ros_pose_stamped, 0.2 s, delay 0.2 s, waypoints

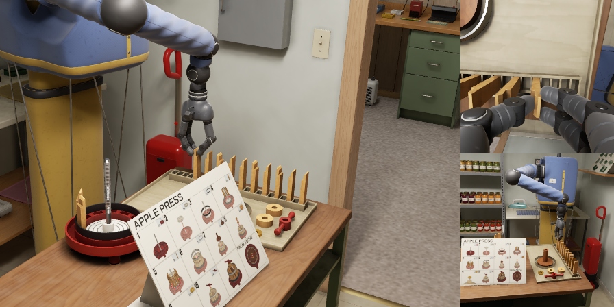R 537 27 129, 0 1 -100, -97 -25 -1, 3, tips 0 -13 176, 15 13 177, -15 12 178. Camera 1909 -1496 948, -58 72 -37, 77 64 5
pose: {position: {x: 0.5372, y: 0.0273, z: 0.1295}, orientation: {x: -0.791, y: 0.612, z: 0.000, w: 0.004}}
gripper: {position: 0.0034}
thumb: {thumb_x: 0.0000, thumb_y: -0.0134, thumb_z: 0.1761}
index: {index_x: 0.0152, index_y: 0.0129, index_z: 0.1773}
middle: {middle_x: -0.0152, middle_y: 0.0123, middle_z: 0.1776}

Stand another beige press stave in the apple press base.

pose: {position: {x: 0.5367, y: 0.0273, z: 0.1533}, orientation: {x: -0.794, y: 0.608, z: -0.001, w: 0.001}}
gripper: {position: 0.0000}
thumb: {thumb_x: 0.0000, thumb_y: -0.0029, thumb_z: 0.1712}
index: {index_x: 0.0152, index_y: 0.0056, index_z: 0.1744}
middle: {middle_x: -0.0152, middle_y: 0.0041, middle_z: 0.1745}
